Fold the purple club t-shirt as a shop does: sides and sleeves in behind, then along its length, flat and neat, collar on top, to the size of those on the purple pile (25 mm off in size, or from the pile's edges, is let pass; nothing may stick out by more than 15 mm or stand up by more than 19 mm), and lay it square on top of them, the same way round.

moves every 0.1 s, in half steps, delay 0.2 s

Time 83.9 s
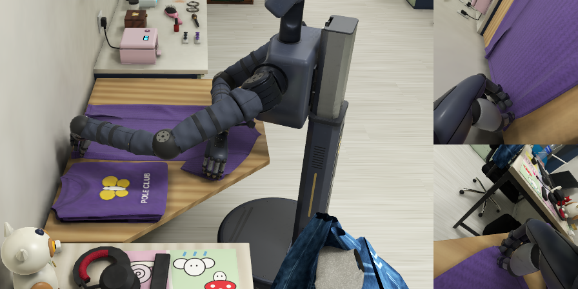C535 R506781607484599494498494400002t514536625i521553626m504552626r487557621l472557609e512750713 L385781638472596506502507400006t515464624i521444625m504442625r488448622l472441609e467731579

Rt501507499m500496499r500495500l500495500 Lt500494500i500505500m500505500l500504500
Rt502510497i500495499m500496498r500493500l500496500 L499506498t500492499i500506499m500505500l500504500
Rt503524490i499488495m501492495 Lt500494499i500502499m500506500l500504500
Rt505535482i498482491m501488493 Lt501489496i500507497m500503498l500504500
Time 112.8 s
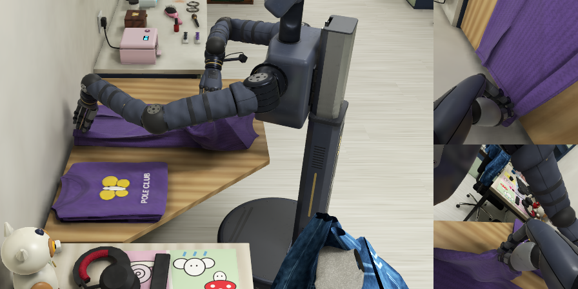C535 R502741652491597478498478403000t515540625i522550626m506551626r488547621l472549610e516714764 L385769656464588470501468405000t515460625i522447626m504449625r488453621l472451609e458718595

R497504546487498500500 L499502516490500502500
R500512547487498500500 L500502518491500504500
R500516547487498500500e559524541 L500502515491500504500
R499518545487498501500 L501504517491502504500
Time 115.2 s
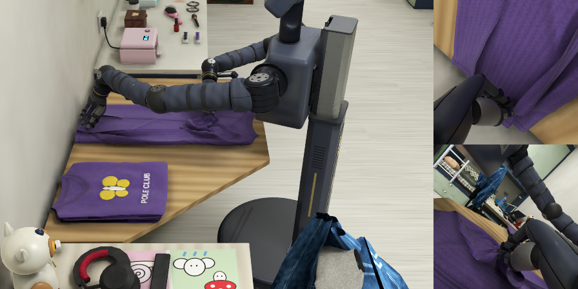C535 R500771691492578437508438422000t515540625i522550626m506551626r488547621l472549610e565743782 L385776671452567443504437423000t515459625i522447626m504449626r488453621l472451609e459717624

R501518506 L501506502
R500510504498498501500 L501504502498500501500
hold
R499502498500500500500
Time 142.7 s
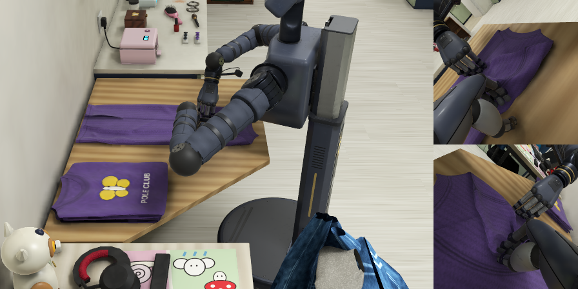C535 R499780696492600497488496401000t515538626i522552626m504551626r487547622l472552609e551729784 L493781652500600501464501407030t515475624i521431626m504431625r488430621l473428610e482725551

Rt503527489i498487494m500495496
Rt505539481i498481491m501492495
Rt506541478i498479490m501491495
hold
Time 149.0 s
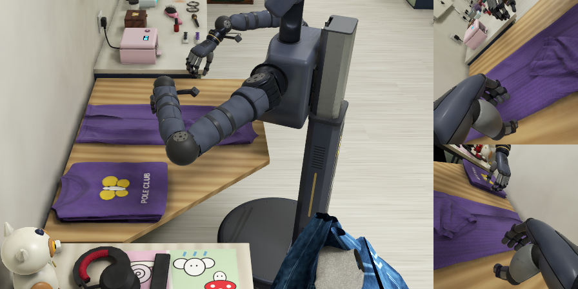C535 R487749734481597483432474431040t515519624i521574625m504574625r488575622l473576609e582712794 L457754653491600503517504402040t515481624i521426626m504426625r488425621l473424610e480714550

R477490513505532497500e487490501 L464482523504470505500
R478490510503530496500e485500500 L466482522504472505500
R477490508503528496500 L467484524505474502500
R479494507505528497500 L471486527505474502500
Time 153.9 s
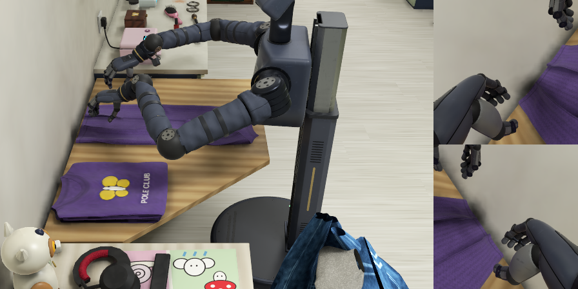C535 R404756713465594500416468457040t515519624i521574625m504574625r488575622l473576609e504722774 L401756658465594498589533467040t515481624i521426626m504426625r488425621l473424610e471728576

R460534499500508513500 L472532520496500511500
R464532499499506512500 L475530516498498510500
R469530499500506509500 L478528515500500509500
R476524500500506509500 L481524511499500507500
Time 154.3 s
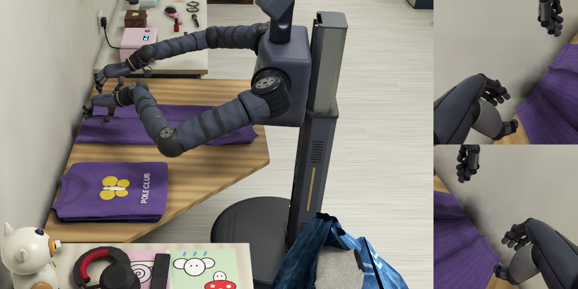C535 R394763713457590501416461462040t515519624i521574625m504574625r488575622l473576609e501728768 L394763663457590496586540467040t515481624i521426626m504426625r488425621l473424610e470732583

R480520500501504506500 L486520509498500505500
R489510501500502504500 L494512505500500504500
R497504499
hold
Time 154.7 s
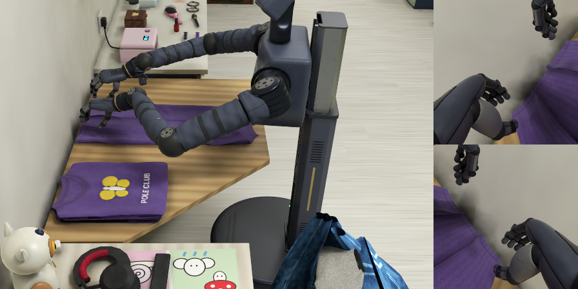C535 R390767713453588502417457464040t515519624i521574625m504574625r488575622l473576609e499732765 L391767665453588495584543467040t515481624i521426626m504426625r488425621l473424610e471734586

hold
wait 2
R496502500 L496502502
R488506499 L492506502
R484510499 L489512501
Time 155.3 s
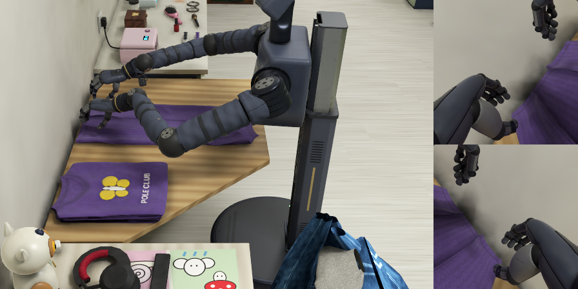C535 R390767713452588503417456464040t515519624i521574625m504574625r488575622l473576609e499733765 L391767665453588496584543467040t515481624i521426626m504426625r488425621l473424610e471734586

R483514497 L487516500
R484518499 L487518501
R484520499 L490520502
R488522499 L494522501
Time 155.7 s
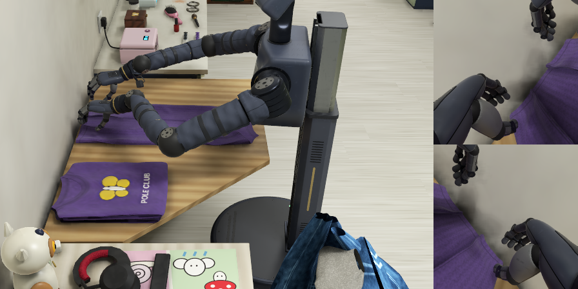C535 R386770712453588502417457464040t515519624i521574625m504574625r488575622l473576609e497733762 L388770665453588496584543467040t515481624i521426626m504426625r488425621l473424610e471735588

R495522498 L496524502
R497522499 L498522501
R499520503 L500520500
R501518502 L500516500
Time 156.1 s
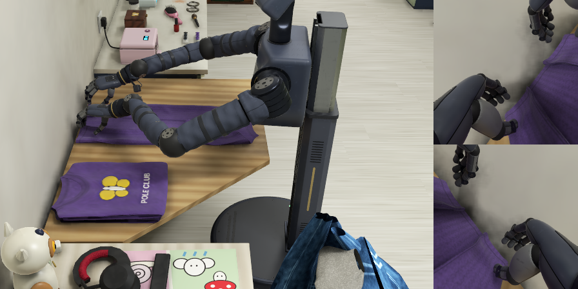C535 R384775712453588502417456464040t515519624i521574625m504574625r488575622l473576609e496735759 L387775666453588496584543467040t515481624i521426626m504426625r488425621l473424610e472737590

R502512499 L500512500
R501506497
L502502499
R500502500500500496500 L502502499500500496500e496492500
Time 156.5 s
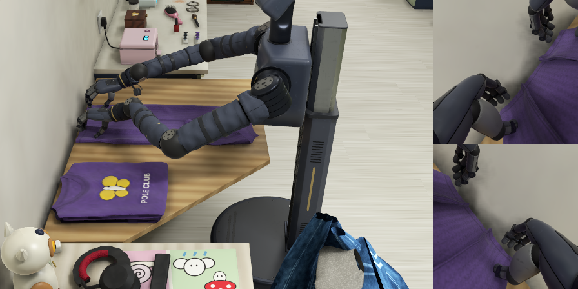C535 R384778712452588502417456464040t515520624i521574625m504574625r488575622l473576609e497737758 L386778666453588496584543467040t515480624i521426626m504426625r488425621l473424610e472739591

R500502500501500493500 L500502500499500494500e494488501
R501502502500500491500 L502502499500500491500
R504502500499500489500t501499501e490478502 L504502500501500488500
R507502501500500487500t501498501 L504502500500500487500t500502501
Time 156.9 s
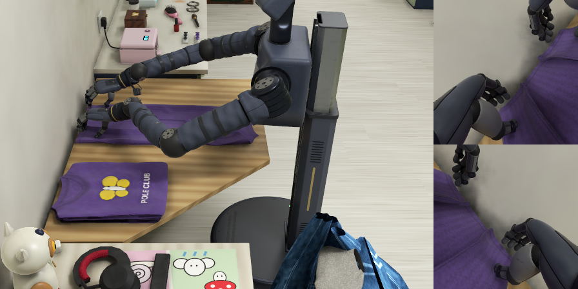C535 R384778712456590503416459464039t515520624i521574625m504574625r488575622l473576609e495735758 L387778666456590495585540467038t515479624i521426626m504426625r488425621l473424610e471737591

R509504500500500487500 L506504499500500487500t500503501
R509504500500500487500t501497500 L509504500500500487500
R509504500500500487500 L509504500500500487500
R507506501500500485500t501496500 L509504500500500485500t501504500
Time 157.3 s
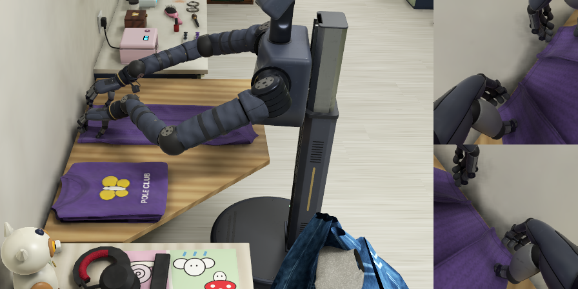C535 R386779712464593503413467464038t515522624i521574625m504574625r488575622l473576609e493730759 L388779665465593496589532467038t515479625i521426626m504426625r488425621l473424610e470735591

R509506500500500485500t501496501 L509504500500500485500
R509506500501500484500 L509506500501500484500t501504500
R508506498500500482500t501495501 L507506501501500484500t501504500
R504506500500500482500 L504506500500500482500
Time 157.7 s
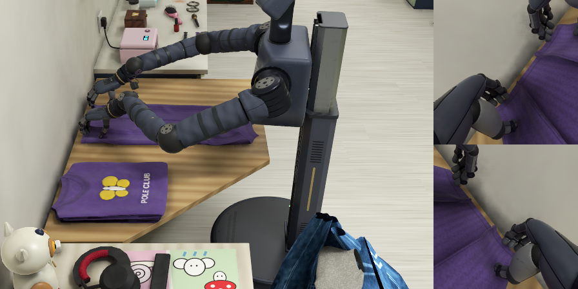C535 R388779712474597503410477464038t515521624i521574625m504574625r488575622l473576609e492727758 L391780666475597496592522467039t514480624i521426626m504426625r488425621l473424610e470733592

R503508501500500482500t501495500 L504506498500500482500
R503510501500500482500t501495500 L502506499499500483500
R500508500500500482500 L500506500499500483500t502504501
L498506501
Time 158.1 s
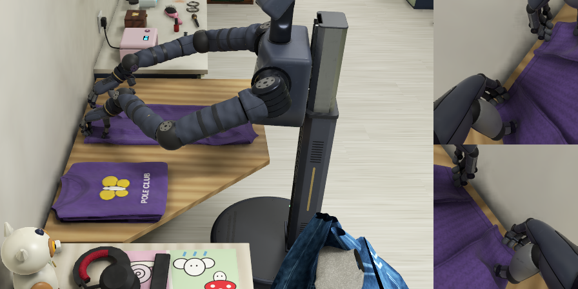C535 R390780712488599503407490464040t515520624i521574625m504574625r488575622l473576609e489725755 L393780665488599496594510467040t515481624i521426626m504426625r488425621l473424610e469731594

R500506500 L500504500501500497500
Re499494503 L500504500
Lt501502500i500499500
Ri501500500
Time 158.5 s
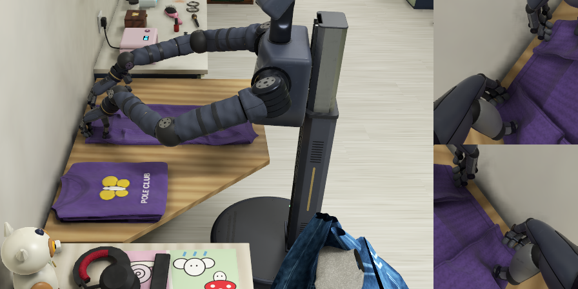C535 R390781712494600503407496464041t515518624i521574625m504574625r488575622l473576609e487724753 L393781666495600496594504467041t515482625i521426626m504426625r488425621l473424610e468731596

hold
Rt501498500 Lt501501500
Ri500501500
Rt500499500i500499500m500498500r500498500l500499500 Lt501500500i500501500m500501500r500501500
Rt501507499i499496499r500494500l500494500 Lt501493499i500504499r500506500l500506500
Rt502521496i499489498m500495499 Lt502481496i500510498m500504499
Rt503532490i499484496m500492497 Lt503471492i500515496m500507498
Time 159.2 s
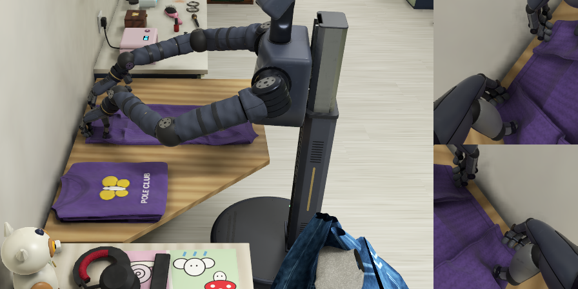C535 R390781712494600503407496464040t515518624i521573625m504573625r488573622l473576609e487723753 L393781666495600496594504467040t515482624i521427625m504426625r488426621l473424610e468731596

Rt502525492i500487497m500492498r500497500l500497500 Lt502476493i500513497m500508498r500503500l500503500
Rt501511497i500493499m500493499r500495500l500495500 Lt501487496i500508498m500507499r500504500l500504500
Rt499497503i500498501m500497501r500494500l500494500 Lt499500501i500503500m500504500r500506500l500505500
Rt499494504i500499501r500494500l500495500 Lt499504503i500502501m500502501r500506500l500505500
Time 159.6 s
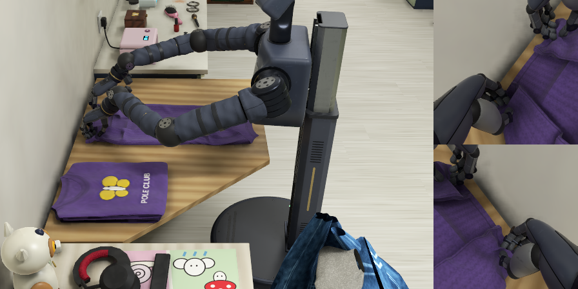C535 R390781712494600504407496464003t517545617i521560622m504565623r488568622l472569609e487723753 L393781666495600496594504467004t517456618i521440622m504434623r488432621l472430610e468731596

Rt499493504m500498501r500495500l500495500 Lt499506503i500501501l500504500
Rt499494502i500501500m500499500r500498500l500498500 Lt499506503i500499501m500500501
Rt499492502i500504501m500501501r500502500l500502500 Lt499508502i500496501m500498501r500498500l500498500
Rt499489503i500506502m500504501r500506500l500506500 Lt499511502i500494501m500497501r500495500l500495500
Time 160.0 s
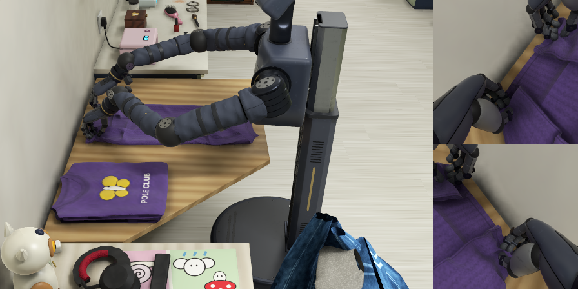C535 R390781712494600503407495464007t516539622i521559624m504563624r488561622l472563609e487723753 L393781666494600496594504467007t516460621i521441624m504437624r488439621l472436610e468731596

Rt499492502i501504501m500502501r500504500l500504500 Lt499508502i500496501m500500501r500497500l500497500
Rt500493502i501502501 Lt499506502i500497501
Lt500501501m501500500r500504500l500504499
Rt500494501i500501501 Lt501492498i500503499m500502499r500505500l500505499
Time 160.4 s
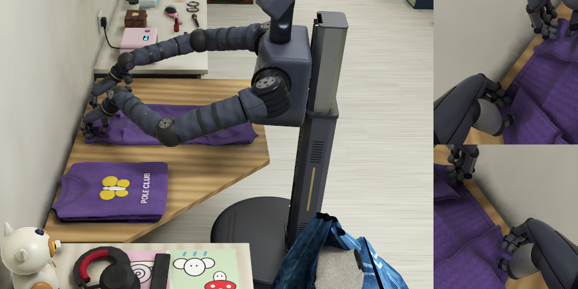C535 R390781712494600503407495464017t515532624i521564625m504565625r488565622l472567609e487723753 L393781666494600496594504467018t515469623i521436625m504435625r488435621l472433610e468731596

Rt500498501i500499500m500499500r500498500l500498500 Lt501486496i500507498m500503498l500504500
Rt500504499i500497499r500494500l500494500 Lt502479493i499511497m500506498
Rt501513497i499493498m500497499 L500502500t502479491i499512496m500506498
Rt502521493i499489497m500495498 Lt502485494m500505499r500502500l500502500
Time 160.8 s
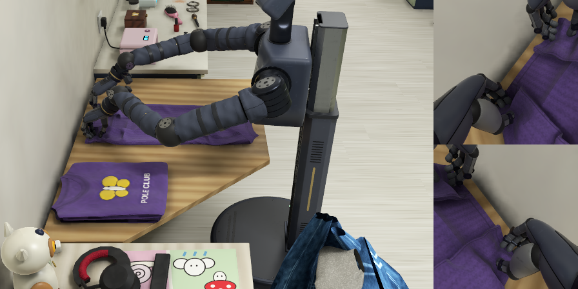C535 R390781712494600503407495464018t515531624i521563625m504564625r488564622l472566609e487723753 L393781666494600496594504467005t516459621i521440624m504438624r488440621l472438609e468731596

Rt502516494i499492497r500498500l500498500 Lt501490496i500508498
Rt502515494i500492497m500495499r500498500l500498500 Lt501489495i500509497r500502500l500502500
Lt501490496r500502500l500502500
Rt503520491i500488496m500494498r500498500 Lt502485493i500512496m500505499
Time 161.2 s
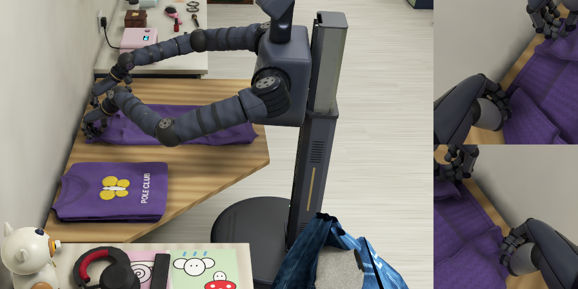C535 R390781712494600504407496464001t516543621i521558624m504560624r488558622l472560609e487723753 L393781666494600496594504467000t516455621i521441624m504441623r488442621l472440609e468731595

Rt503523488i499485494m501493497r500498500l500498500 Lt503480490i499515495m500506498r500502500
Rt503524487i499483494m501492497r500498500 Lt503478488i499517494m501507498l500501500
Rt503525486r500498500l501498500 Lt503477487i499518493m501507497r500502500l500502500
Ri499482493m500492497 Lt503476487
Rt503526486i499481492r500498499l500498500 Lm500507497
Rm500492497 Li500519493r500501500l500501500
Ri498481492m500491497r500498500 Lt503476487r500502500
